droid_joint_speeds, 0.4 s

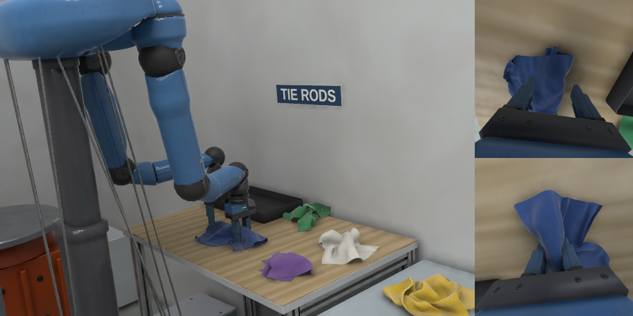R joints -30 7 80 0 -87 -60, 422 -17 878, 0 0 -100, -100 0 0, 30. L joints -19 0 95 0 -96 -71, 420 98 918, 0 0 -100, 100 -1 0, 70. Torso joints 845. Base. Camera -632 -1452 1544, 58 78 -22, 79 -61 -9

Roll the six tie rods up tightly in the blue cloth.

[0.00, 0.00, 0.00, 0.00, 0.00, 0.00, 0.73, 0.00, 0.00, -0.10, 0.00, 0.09, 0.00, 0.25, 0.000, 0.000, 0.000, 0.000]
